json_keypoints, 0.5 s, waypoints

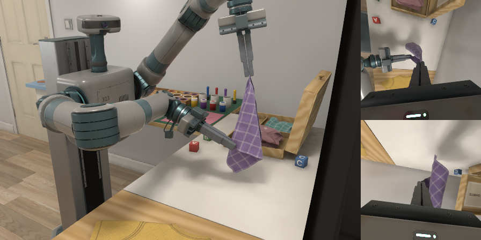R 650 -59 152, 91 10 -41, -11 99 0, 2. L 675 -18 372, 21 -3 -98, 93 32 19, 2. Base. Camera 980 -897 549, -49 80 -33, 85 52 -1
{"right": {"points": [540.8, -70.7, 200.3, 651.0, -69.5, 151.6, 648.5, -47.7, 151.5]}, "left": {"points": [649.1, -13.9, 489.1, 684.8, -14.2, 374.0, 664.5, -21.2, 369.8]}, "base": [0.0, 0.0, 0.000]}

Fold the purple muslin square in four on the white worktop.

{"right": {"points": [554.8, -119.4, 224.8, 657.8, -95.8, 167.0, 651.4, -76.9, 166.8]}, "left": {"points": [651.0, -1.4, 488.6, 687.3, -7.1, 373.9, 668.4, -13.1, 370.0]}, "base": [-0.3, -0.1, 0.000]}
